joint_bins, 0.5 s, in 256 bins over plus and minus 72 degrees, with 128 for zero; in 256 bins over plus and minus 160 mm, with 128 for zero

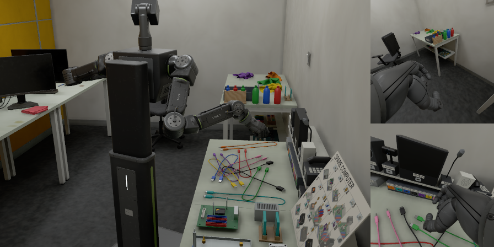R joints -49 5 63 132 32 -62 56, 158 -546 182, 41 4 -91, 10 -99 0, 15, tips 14 20 91, 14 59 91, 5 37 62, -9 34 56, -18 33 50. L joints -29 70 21 127 71 -47 43, 422 300 262, 4 -50 -87, -100 -9 0, 20, tips 14 -17 91, 14 -62 91, 5 -36 62, -8 -34 55, -18 -33 50. Torso joints 821. Base. Camera -1482 -1071 812, 83 47 -31, 48 -87 -2

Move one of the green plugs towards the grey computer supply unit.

134 122 118 113 120 144 121 47 128 128 128 128 128 128 128 128 128 128 128 128 128 128 128 128 128 128 128 128 128 128 63 128 128 128 128 128 128 128 128 128 128 128 128 128 128 128 128 128 128 128
